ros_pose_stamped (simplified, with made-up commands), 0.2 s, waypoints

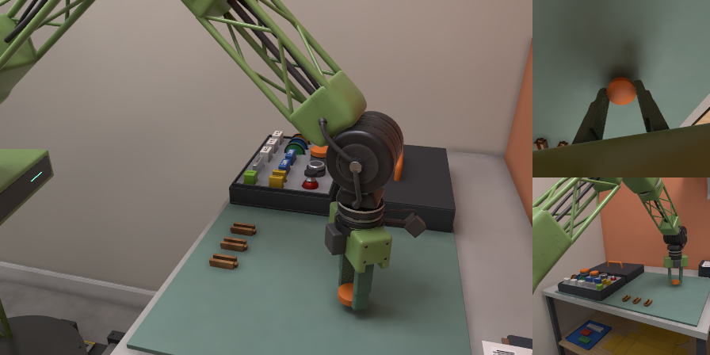R 927 -311 850, 0 0 -100, 30 -95 0, 42. Base. Camera 834 -883 1332, -6 90 -44, 100 6 -1
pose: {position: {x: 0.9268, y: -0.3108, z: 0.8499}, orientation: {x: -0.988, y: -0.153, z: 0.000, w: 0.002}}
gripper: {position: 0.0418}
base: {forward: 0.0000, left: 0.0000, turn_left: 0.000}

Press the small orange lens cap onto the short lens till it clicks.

pose: {position: {x: 0.9249, y: -0.2959, z: 0.8909}, orientation: {x: -0.988, y: -0.153, z: 0.000, w: 0.002}}
gripper: {position: 0.0319}
base: {forward: 0.0000, left: -0.0002, turn_left: 0.000}
